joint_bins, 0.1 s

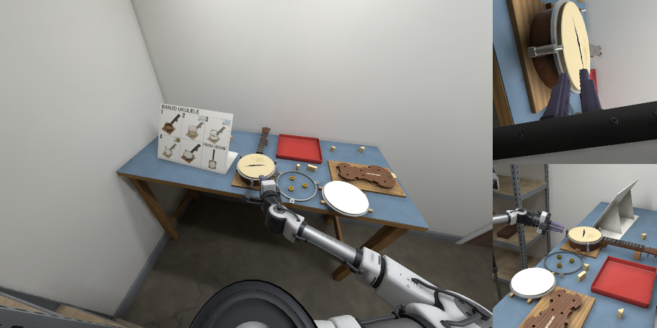R joints 84 81 -111 140 -6 -46 -7, 728 -13 95, 94 21 -28, 27 5 96, 14. Torso joints 659. Base. Camera 254 8 598, 75 7 -66, 9 -100 0

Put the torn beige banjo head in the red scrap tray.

137 109 121 120 99 140 132 33 128 128 128 128
